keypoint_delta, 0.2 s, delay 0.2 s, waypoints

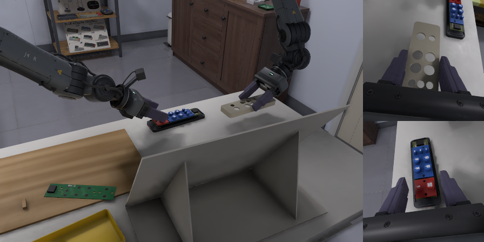R -55 501 808, 71 57 41, 50 0 -87, 58. L 236 492 870, -71 57 -40, -49 0 87, 55. Base. Camera 1316, 2 55 83, 100 -3 0

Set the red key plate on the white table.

R504517506501501498499500497 L498499499507501493497501510 B500500500
